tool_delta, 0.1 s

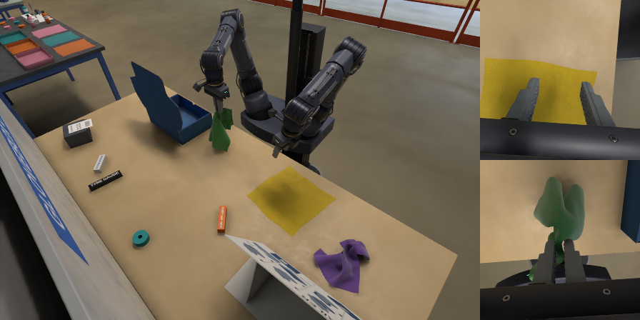R -134 666 998, 0 100 1, -71 0 71, 9. L 112 717 768, -20 96 22, 75 0 66, 49. Base. Camera 1675, -4 70 71, 100 6 0

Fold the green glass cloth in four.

R500497490501500500491 L518496510501517500500 B500500500
